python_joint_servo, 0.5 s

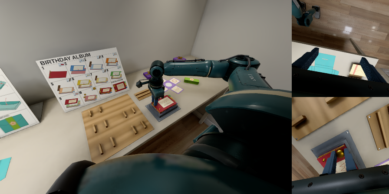R joints 81 67 -89 115 84 -85 153, 399 -298 55, -1 0 -100, 97 -25 -1, 21. L joints 108 14 74 110 69 94 53, 164 571 236, 0 0 -100, 0 100 0, 110. Torso joints 364. Base. Head -33 44. Camera 98 -44 472, 61 -39 -70, -54 -84 0
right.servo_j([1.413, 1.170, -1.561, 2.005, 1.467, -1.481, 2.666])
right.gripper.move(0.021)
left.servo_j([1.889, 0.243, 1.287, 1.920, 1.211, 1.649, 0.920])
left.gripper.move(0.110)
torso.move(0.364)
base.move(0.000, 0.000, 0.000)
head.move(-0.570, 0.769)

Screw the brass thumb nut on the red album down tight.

right.servo_j([1.411, 1.169, -1.557, 2.004, 1.466, -1.484, 2.717])
right.gripper.move(0.036)
